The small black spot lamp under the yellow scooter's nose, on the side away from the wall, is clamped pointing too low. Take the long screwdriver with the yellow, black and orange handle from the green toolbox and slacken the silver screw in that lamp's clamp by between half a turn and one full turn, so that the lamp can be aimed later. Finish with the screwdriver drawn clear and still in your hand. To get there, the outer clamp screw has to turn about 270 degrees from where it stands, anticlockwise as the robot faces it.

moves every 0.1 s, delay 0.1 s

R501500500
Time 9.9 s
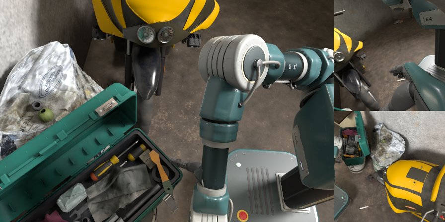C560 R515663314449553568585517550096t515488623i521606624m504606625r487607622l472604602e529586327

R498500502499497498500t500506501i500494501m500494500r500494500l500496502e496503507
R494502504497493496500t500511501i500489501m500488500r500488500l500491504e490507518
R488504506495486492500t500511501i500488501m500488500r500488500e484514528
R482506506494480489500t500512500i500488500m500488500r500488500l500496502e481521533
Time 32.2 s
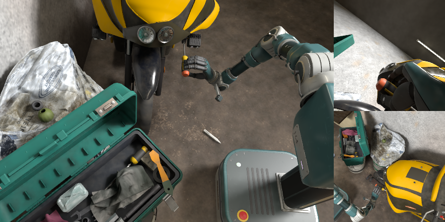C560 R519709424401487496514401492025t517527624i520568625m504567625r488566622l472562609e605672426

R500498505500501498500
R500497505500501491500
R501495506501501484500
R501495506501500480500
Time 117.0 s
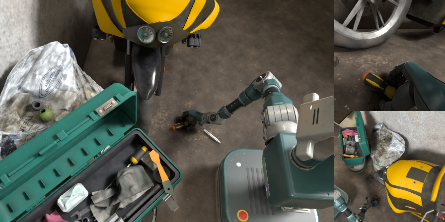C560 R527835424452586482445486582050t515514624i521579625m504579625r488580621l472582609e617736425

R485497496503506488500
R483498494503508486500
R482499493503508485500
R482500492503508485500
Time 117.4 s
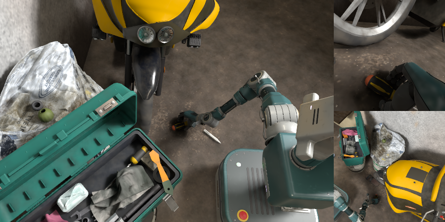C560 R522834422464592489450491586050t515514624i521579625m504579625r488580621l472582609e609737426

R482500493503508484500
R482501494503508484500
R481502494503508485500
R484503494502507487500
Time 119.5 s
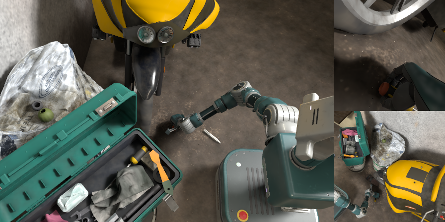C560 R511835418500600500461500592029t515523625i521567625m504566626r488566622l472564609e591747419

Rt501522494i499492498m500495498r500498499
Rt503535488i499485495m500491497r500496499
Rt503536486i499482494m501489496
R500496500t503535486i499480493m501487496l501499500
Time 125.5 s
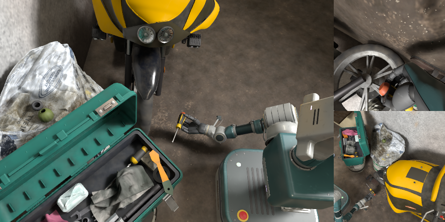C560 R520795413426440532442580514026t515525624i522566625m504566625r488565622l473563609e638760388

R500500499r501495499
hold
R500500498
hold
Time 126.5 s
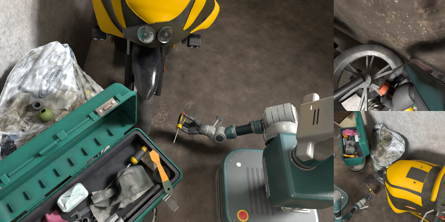C560 R520795413426440532442580514027t516524625i521567626m504566626r488565622l473563609e638760387

Rt500499500i500502500m500502500r500502500l500503500
Rt500498500i500502500m500502500r500502500l500503500
Rt500495500i500505500m500505500r500507500l499507500
Rt500491500i500510500m500510500r500511500l500515500
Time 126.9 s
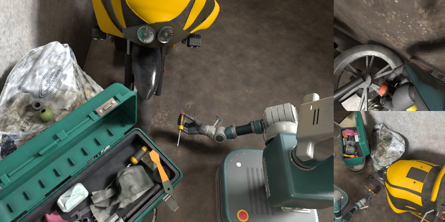C560 R520795413426440532442580514033t516522625i521570626m503569626r488568622l473566609e638760388

Rt499488500i500514500m500514500r500512500l500518500
Rt499488500i500514500m500513500r500513500l500517500
Ri500507500l500509500
Rt500497500
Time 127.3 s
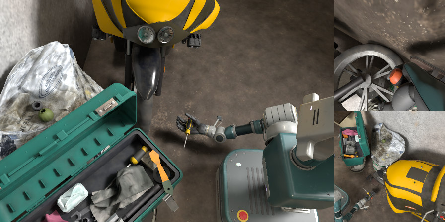C560 R520795413426440532441580514062t515508625i521586626m503584626r488584622l472589609e638760388

Rr500502499
hold
Ri500500499
hold
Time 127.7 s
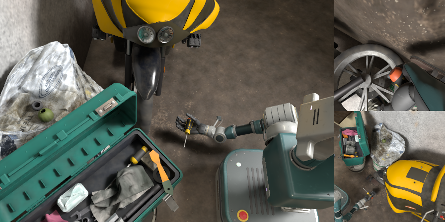C560 R520795413426440532441580514065t515507625i521587626m503586626r488587621l472589609e638760388

hold
hold
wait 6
R500499501
hold
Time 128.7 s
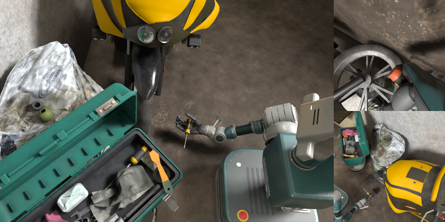C560 R520795413426440532441580514065t515507625i521587625m503586626r488587621l472589609e638760388

hold
hold
Re498497508
R499499499e495493519
Re492490527
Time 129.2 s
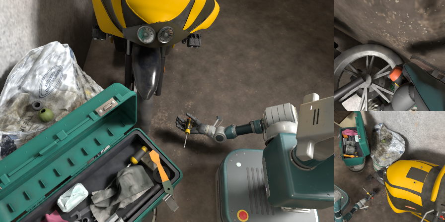C560 R520795413426440532441580514065t515507625i521587625m503586626r488587621l472589609e637758391

Re489488530
Re487487530
Rt500503500i500495501m501496500r500496500l500497500e487488527
R499500500500500496500t500504500i500493501m501495500r500495500l500496500
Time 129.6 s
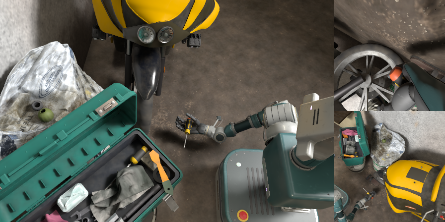C560 R520795413426440532442580514064t515507625i521587625m503586626r488587621l472589609e632754402

R498501500500500493500i500494500m500495499r500495500l500496500
R498501500499500490500t500503500m500496500r500496500l500496500
R497501500499500488500t500503500m500498500
R497500500499500486500t500503500
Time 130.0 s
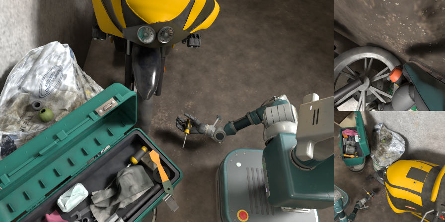C560 R520796413422447532448584514054t515511625i521580625m504580625r488581621l473584609e633752404

R497501500500500485500t500503500i500498500r500495500l500494500e506494503
R497501500500500485500t500508499i500495500m500498499r500495500
R496502500500499484500t500501500i500500501m500500499r500499500l500499500
R496502500499499484500i500502500m500501500r500503500l500505500
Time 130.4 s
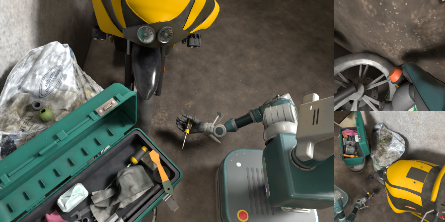C560 R518798413412466532469594514045t515517624i521577625m504578625r488576621l473577609e635749406

R496502500499500485500t500497500m500501501r500504500
R497502499499500486500l500504499
R498503499500500487500i500501500
R498502500500500489500
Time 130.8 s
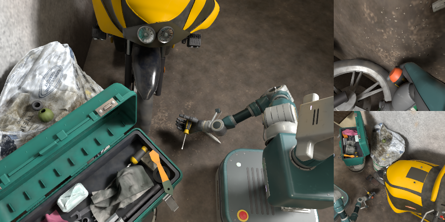C560 R516799413407482532486598513050t515515624i521580625m504580626r488580621l473583609e631744413

R498501500500500492500
Ri500499500l500499501
R500500500499500498500
Rl500498501
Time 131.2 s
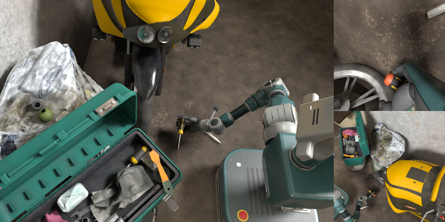C560 R516800413405494531498599513050t515515624i521580625m504579626r488580621l472584609e626740419

R500500500500500500500l500498500
hold
Rl500498500
hold
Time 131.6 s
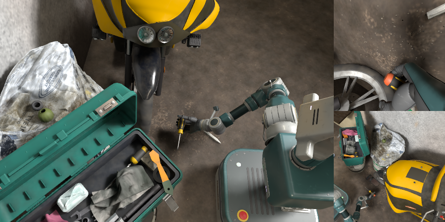C560 R516801413405494531498599513050t515515624i521580625m504579626r488580621l472582609e626740419

hold
hold
hold
R501499500500500503500
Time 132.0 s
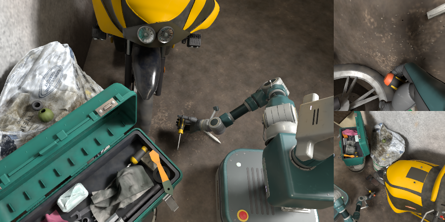C560 R516801413405494531498599513050t515515624i521580625m504579626r488580621l472582609e626740419

R501499500500500507500
R502499500500500510500
R502499500500500512500
R503500500500500512500
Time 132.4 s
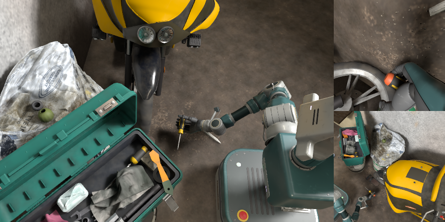C560 R516800413406485531488598513050t515515624i521580625m504579626r488580621l472581609e631745413

R503500500501500512500
R502500500501501511500
R502500500500501509500l500501500
R501500500500500505500
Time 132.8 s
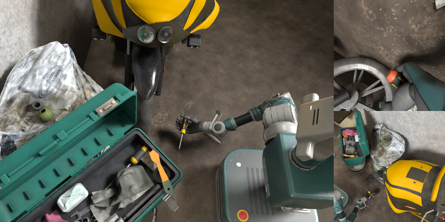C560 R517800413410471532474596513050t515515624i521580625m504579626r488580621l472581609e636750404

Ri500499500
hold
hold
hold
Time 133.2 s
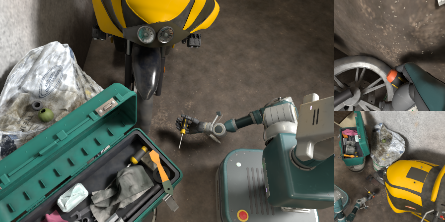C560 R518800413411467532470594513050t515515624i521579625m504579626r488580621l472582609e637752401

Rt504502501i500504500m500501500
Rt530517498i501518498m500511501r500505501
Rt550540486i503541490m500535500r499520500l497508498
Rt547559468i505553477m500556489r497541493l494520493
Rt517566456i504540476m500556477r496552480l491531484
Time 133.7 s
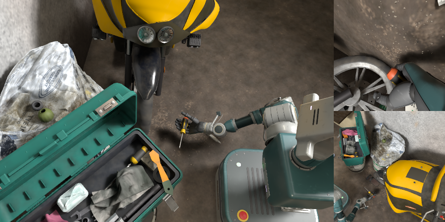C560 R518800413411467532470594513052t558541618i523611620m504605627r487594622l471588608e637752401

Rt488553462i502520484m500536478r496540478l492528481
Rt485527480i501507493r498521484l495518486
Rt492508495i500499501m500503496l499505496
Rt500499501i499482512m501490507r500498502l500499501
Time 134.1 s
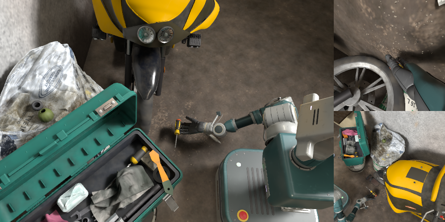C560 R518800413411467532470594513031t560602575i526642599m504653604r483643599l461621588e637752401

Rt503497503i498459514m501466516r501479513l502490507
Rt502496503i497451504m501448510r503454514l504472510
Rt503496503i498462494m500450500r503448503l505459503
Rt503496502i499482494r502461493l504463494
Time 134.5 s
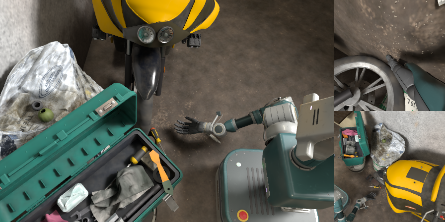C560 R518799413411467532470594513000t562598578i523593611m505606619r485607614l465598599e637752401

Rt502498501i500493497r501481493
Ri500497498m500495497
Rl501498499
Rt502497501i500500501
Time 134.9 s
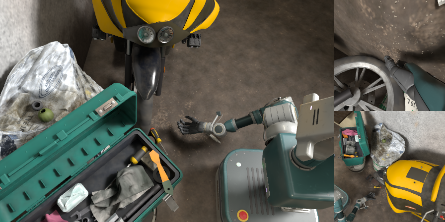C560 R518799413411467532470594513000t564596580i523581606m505586613r486579606l468570591e637752401

Rt512478514i499506511m500502502r500501501
Rt506447533i499516518m500507507r500507508l500505506
Rt478421541i499526513m500513510r501518513l502517513
Rt446421529i499516506m499518510r501520512l503530511
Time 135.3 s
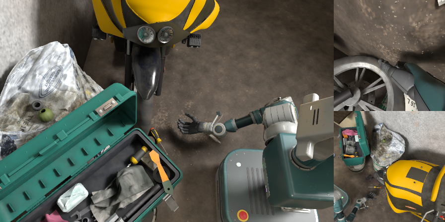C560 R518800413411467532470594513002t575572596i522589618m505588615r487581609l469570593e637752401

Rt450449512r501516506l502529502
Rt471471499l502515497
Rt491486497r500505501
Rt493493498r500503500
